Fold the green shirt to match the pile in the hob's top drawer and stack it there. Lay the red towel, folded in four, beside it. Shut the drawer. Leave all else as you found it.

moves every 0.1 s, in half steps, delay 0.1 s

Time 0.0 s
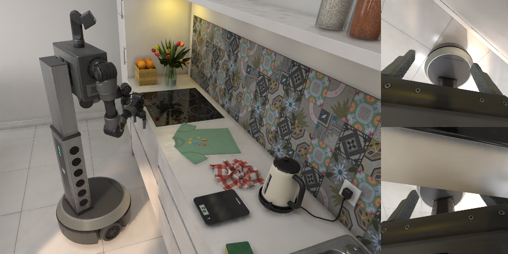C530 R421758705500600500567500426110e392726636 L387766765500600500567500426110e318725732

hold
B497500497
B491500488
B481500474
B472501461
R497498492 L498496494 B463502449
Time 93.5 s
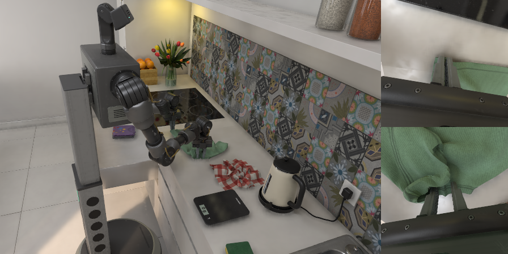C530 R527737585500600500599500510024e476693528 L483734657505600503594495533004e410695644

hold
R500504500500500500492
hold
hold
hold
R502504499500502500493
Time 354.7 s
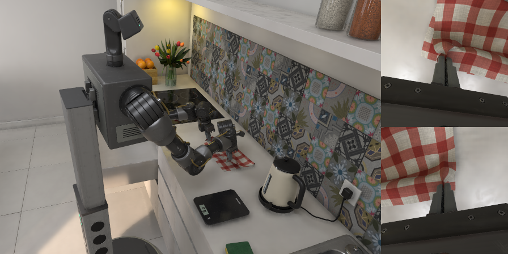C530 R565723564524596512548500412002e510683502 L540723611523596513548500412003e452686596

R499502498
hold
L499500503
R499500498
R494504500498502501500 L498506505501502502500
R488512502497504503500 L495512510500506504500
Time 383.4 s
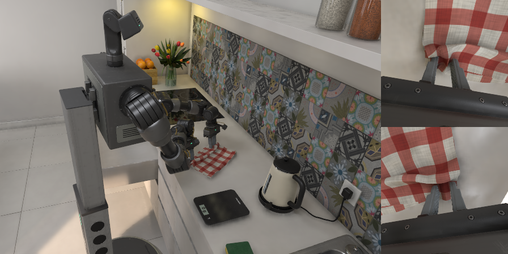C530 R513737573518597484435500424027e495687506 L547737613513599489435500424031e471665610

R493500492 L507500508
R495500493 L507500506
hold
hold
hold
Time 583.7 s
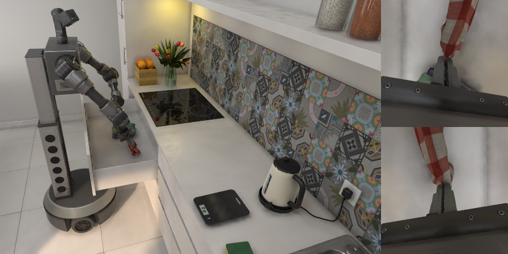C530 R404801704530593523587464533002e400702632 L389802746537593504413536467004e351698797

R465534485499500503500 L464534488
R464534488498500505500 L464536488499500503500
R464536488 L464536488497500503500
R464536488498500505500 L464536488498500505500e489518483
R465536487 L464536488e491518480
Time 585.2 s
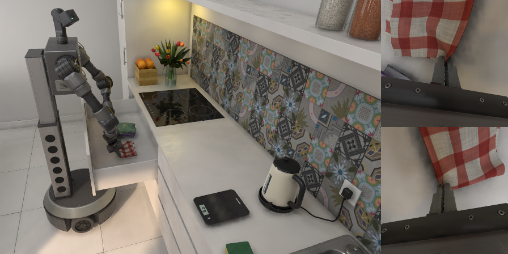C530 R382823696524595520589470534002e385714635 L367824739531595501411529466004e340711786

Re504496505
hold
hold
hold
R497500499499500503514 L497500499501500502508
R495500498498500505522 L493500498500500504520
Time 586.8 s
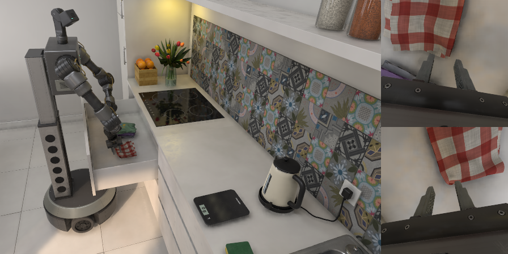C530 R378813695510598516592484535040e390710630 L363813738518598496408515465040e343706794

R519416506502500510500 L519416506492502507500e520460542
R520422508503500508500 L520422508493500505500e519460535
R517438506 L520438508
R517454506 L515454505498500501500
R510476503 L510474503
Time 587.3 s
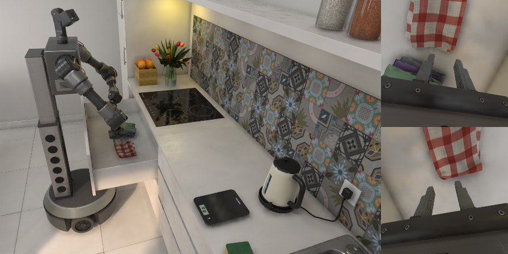C530 R382794696503598518593491535040e398703626 L368794739513599490407509465040e347697803

hold
hold
hold
R498498501
R498490501e504486505 L500490500e502490499
R500472500e505470502 L500474500e502474499
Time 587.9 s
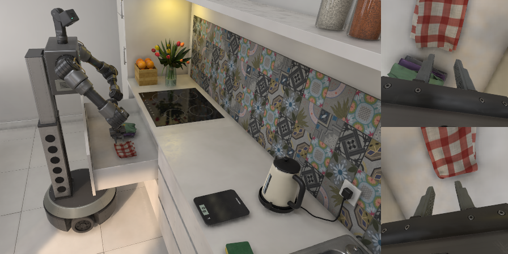C530 R384791696503598518593491535040e400702626 L369791740513599490407509465040e348696804

R500458500e503456501 L500456500e502458499
R500452500e500454500 L497452499e500452500
R498460501e498458501 L500460500e499458498
R500476500e498474501 L500478500e499474498
L500492500
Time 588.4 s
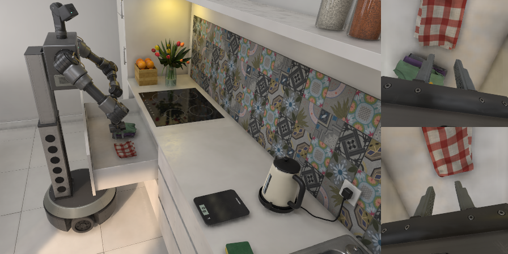C530 R384782697503598518593491535040e400693626 L369782740513599490407509465040e348687804

hold
hold
hold
hold
R500480494501500497540 L497478503501500497460
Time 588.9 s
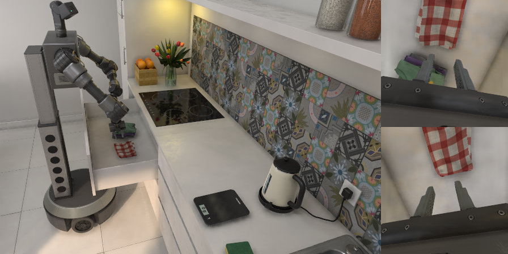C530 R384781697503598518593491535040e400691626 L369781740513599490407509465040e348686804

R501458487504500494540 L495454508502500493500
R504432477507500489540 L492428512502500489500
R507416472507500485540 L485416512501500485500
R509410467507500485540 L483410513503502484500e508468527
R512412464507500485532 L481414513503502484500e519466516
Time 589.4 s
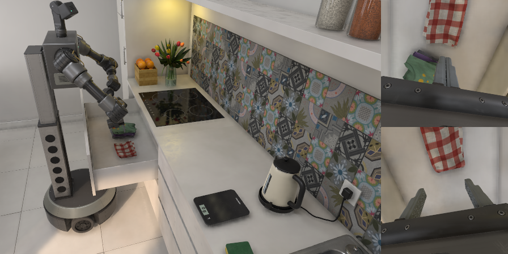C530 R385767692511597522592482534084e403688620 L367767742521597490408517465000e348682809

R516414458506500483500 L479418512503500486500
R519416454506500483500e531452474 L476428509504500488500e554462478
R521424454506498483500e541438483 L475436507505500490500e579450454
R522434456505500485500e548426491 L477446506505500492500e594440431
R520450463504500488500e542434497 L478460504504500494500e589444418
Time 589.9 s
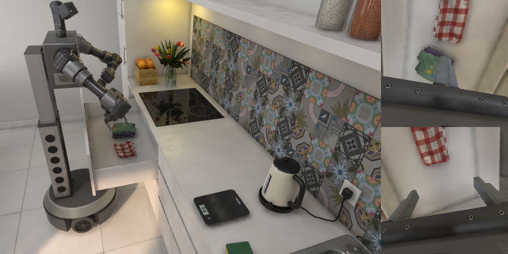C530 R388747682524593528588467534109e409677612 L361748744532595492410528466000e357672808

R515462471502500493500e528450496 L485472506505500496500e577448418
R508480482500500496500 L491486505e548466444
L500494504502498499500e522482473
L499500503e505496492
hold
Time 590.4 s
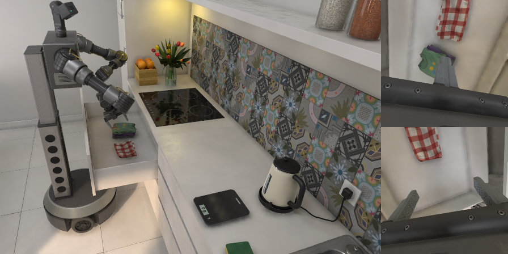C530 R391741676528591529587463533109e415667610 L359743745534594494411531466000e371663795

hold
hold
B499500500
B493500500
B481500500
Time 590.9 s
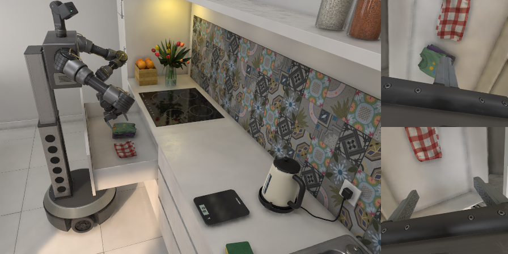C530 R391741676528591529587463533109e415667611 L358744745534594495411531466000e371663795

B466500500
B454500500
B445500499
L495498498 B438500499
B434500499
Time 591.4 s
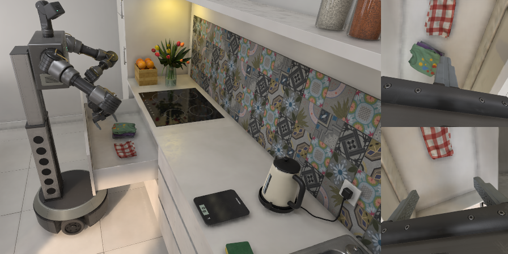C530 R371740670528591529587463533109e398667605 L338743738534594495411531466000e355663789

B436500500
B440500500
B448500500
B458500500
B473500500
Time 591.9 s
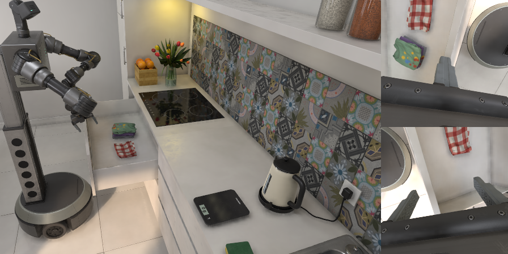C530 R341740660529591529587462532109e368667595 L309743728535594495411531466000e325663779

B487500500
hold
hold
hold
hold
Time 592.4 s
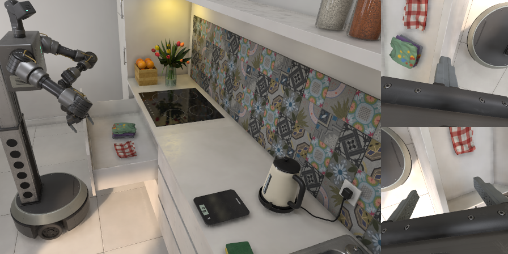C530 R338741659528591529587463532109e361667593 L305744727534594494411530466000e318663776

hold
hold
hold
L500516504501500497500e497506499
L498532505502500495500e492514501
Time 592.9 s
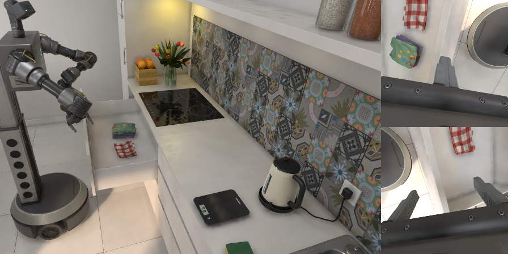C530 R337741658528591529587463532109e361667593 L305744727534594494411531466000e318663777

L495548508504500494500e476530515
L496554512505500492500e456542537
L496558518505498492500
L500554523507498489500e451524557
L505542526507500489500e486490531
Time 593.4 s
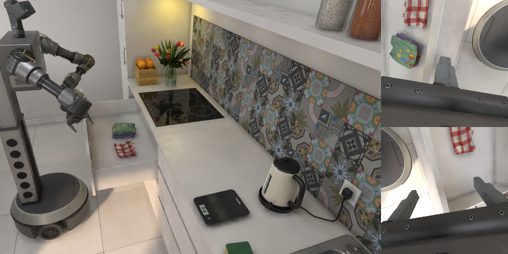C530 R337741658528591529587463532109e361667592 L304756730540592499413537467000e311670782

L508528523507500489500
L509512514
hold
hold
hold
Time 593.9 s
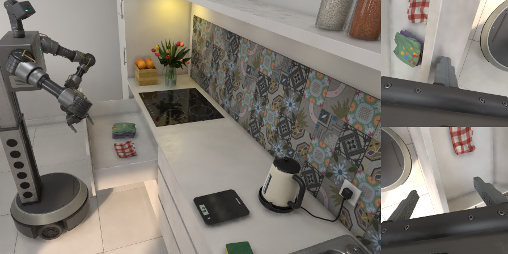C530 R337741658528591529587463532109e361667593 L305761734545589503416543469000e312667783

hold
L517498505500500496500e501490504
L532500512504500492500e506484504
L556500520505500490500e510474503
L567500524506500487500e502478516
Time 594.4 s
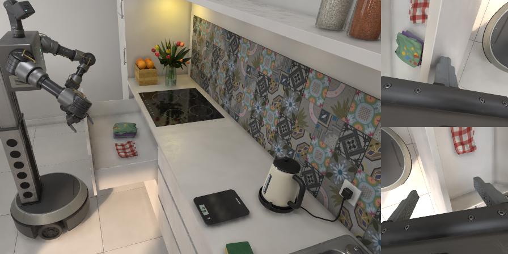C530 R337740658528591529587463532109e361667593 L308761735547588503417546469000e313665784

L576500527507498485500e491486529
L574500528507498485500e482496532
L575500530507498485500e486496525
L572500529507500485500e490496519
L572500529508498486500e498494507
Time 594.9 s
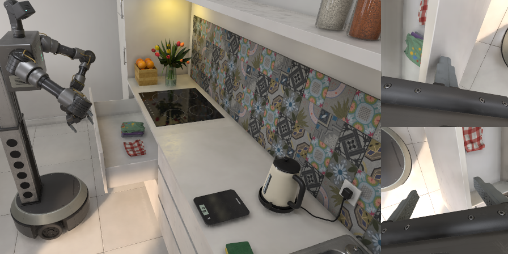C530 R337740658528591529587463532109e361667593 L325762741557582508423556471000e311662789

L574500528508498486500e501496502
L574500528508498486500e496500506
L574500528508498486500e487510511
L572502527508498486500e481516513
L572502527508498486500e481520511
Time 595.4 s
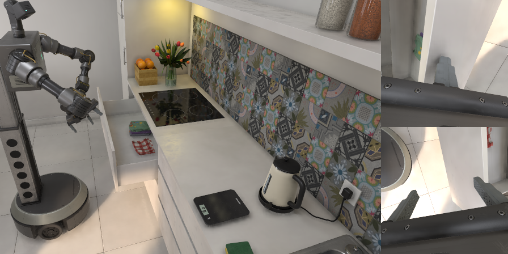C530 R337741658528591529587463532109e361667593 L342762747565575513429566474000e310662791

L569502526506498487500e480522509
L570500528506498487500e481524505
L570500528506498487500e480526503
L570500528508498486500e480530499
L569500526508498486500e482532496
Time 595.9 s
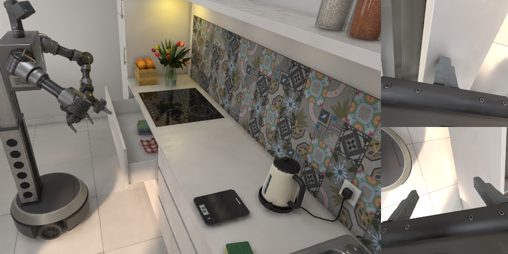C530 R337741658528591529587463532109e361667592 L359762754572567518437574477000e305667793

L569500526506498487500e480534492
L569502526505498490500e486530490
L569502526505498490500
L567502524505498492500
L567502524505498492500
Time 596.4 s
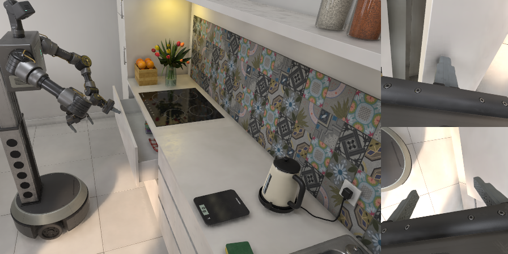C530 R337740658529591529587462532109e361667593 L375762760578558522445581480000e301675791

L567502526504498492500
L567502526504498492500
L567502524504498492500
L567502524505498492500
L562502524505498492500
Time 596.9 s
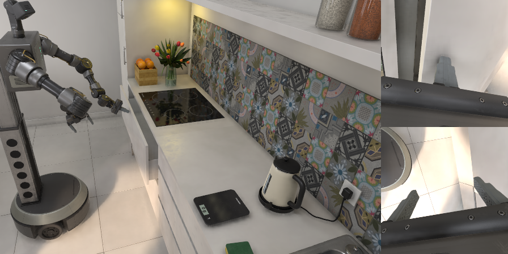C530 R337740658529591529587463532109e361667593 L391763766581552526451585482000e304677784

L555502522504498492500
L542502516502500495500e514508463
L533500514500500496500
L520500508501500497500
hold
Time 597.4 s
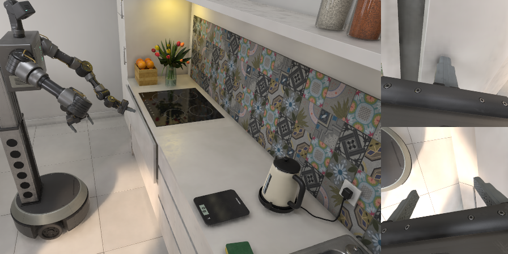C530 R337741658528591529587463532109e361667593 L402763770584547527456588483000e307680775

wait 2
L503500501
L507500502
L510500505
L513500506
L513500506
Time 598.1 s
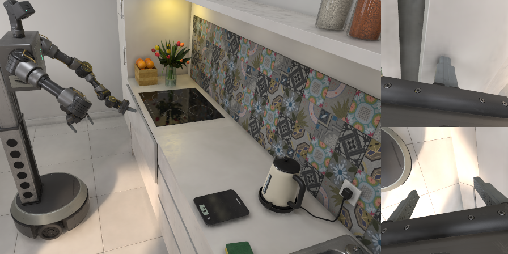C530 R337740658528591529587463532109e361667593 L404763771584547528456588484000e308681773

L513500506
L513500506
L512500504
L512500504
L510500503
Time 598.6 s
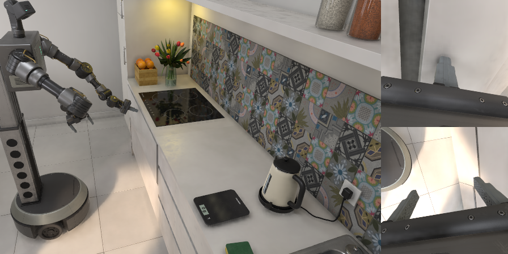C530 R337741658528591529587463532109e361667593 L407763772584547528456588484000e308682770

L510500503
L510500503
L510500503
L510500505
L510500505
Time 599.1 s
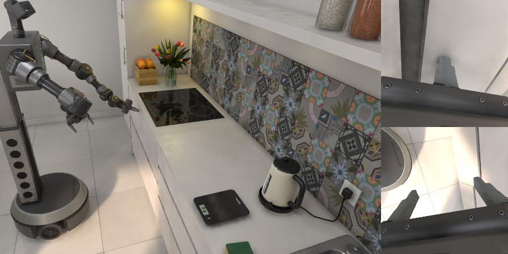C530 R337741658528591529587463532109e361667593 L409763773584547528456588484000e309683767

L515500505
L517500506
L503502501
hold
hold
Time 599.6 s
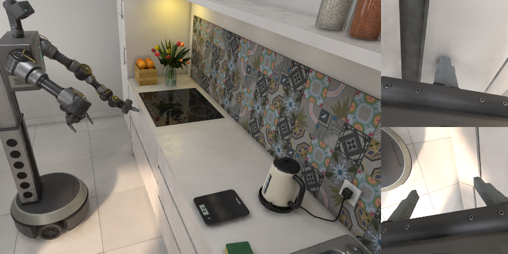C530 R337740658528591529587463532109e361667593 L409763773584547528456588483000e309683765

hold
hold
hold
L485498493
L463498486499500503500
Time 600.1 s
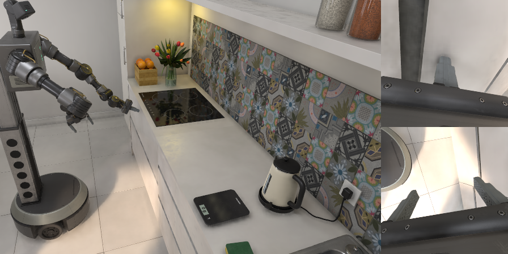C530 R337741658528591529587463532109e361667593 L409763773584547528456588484000e309683766

L432498478
L416496474499502503540
L406494471498502505540e479476570
L406490471498500505540e483478557
L403490470496500508540e483476553
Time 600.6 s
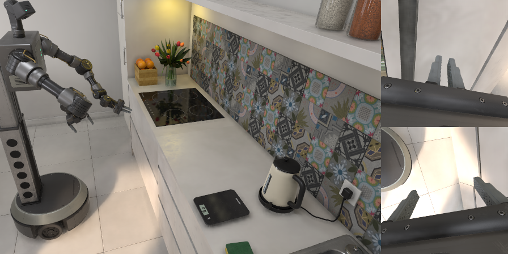C530 R337740659528591529587463532109e361667593 L392762767583550527453587483021e305679782

L403490470495502510540e482478549
L404482471494502513540e478476551
L404478471492502514540e467488550
L407472473492502514539e467488549
L407470473494502513500
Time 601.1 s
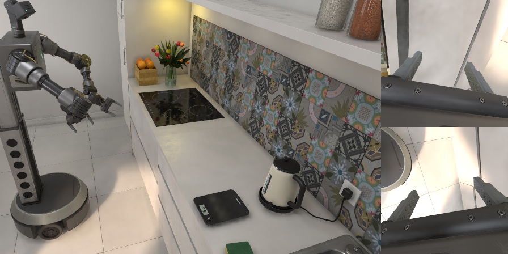C530 R337741658528591529587463532109e361667592 L369758760578558523445581479093e300674794

L416468475494502513500
L424472479495502510500e476492528
L441476484496500508500e478498521
L455484489498500507500e481504513
L476490494e490502508
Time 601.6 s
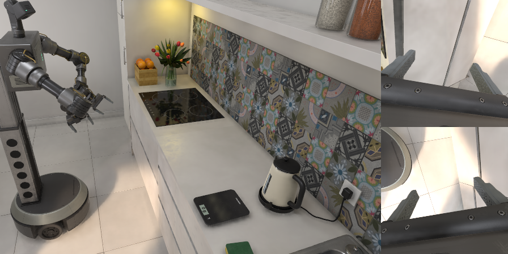C530 R337741658528591529587463532109e361667592 L351751754572566520438575477110e294671802

L490496497498500501500
hold
hold
hold
hold
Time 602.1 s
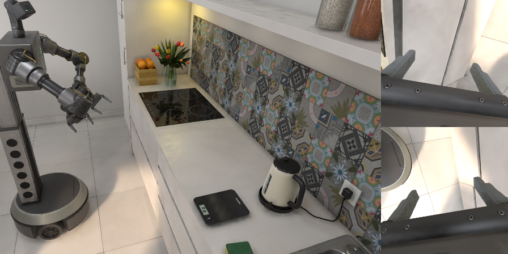C530 R337741658528591529587463532109e361667593 L349750754572567519437574476110e293671803

hold
hold
hold
hold
hold
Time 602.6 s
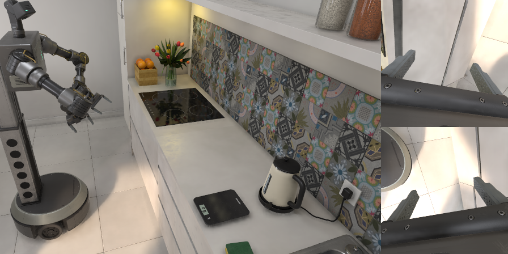C530 R337741658528591529587463532109e361667593 L349750754572567519437574476110e293671803

done
